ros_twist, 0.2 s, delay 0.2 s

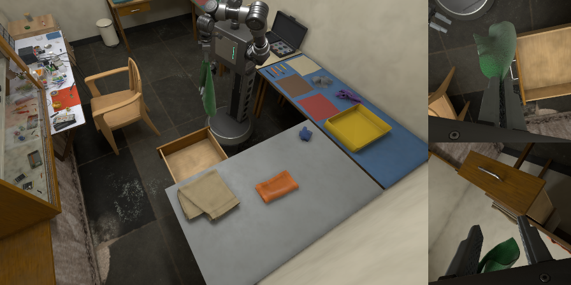R 282 -97 760, 83 50 -24, -51 50 -70, 44. L 430 111 1283, 0 0 -100, 65 76 0, 4. Base. Camera 1195 944 2038, -40 -40 -83, -71 70 1

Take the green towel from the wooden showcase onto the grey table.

right_twist: {linear: {x: 0.000, y: 0.000, z: 0.000}, angular: {x: 0.00, y: 0.00, z: 0.00}}
right_gripper: {position: 0.044}
left_twist: {linear: {x: 0.000, y: 0.000, z: 0.000}, angular: {x: 0.00, y: 0.00, z: 0.00}}
left_gripper: {position: 0.000}
cmd_vel: {linear: {x: 0.000, y: 0.000}, angular: {z: 0.54}}
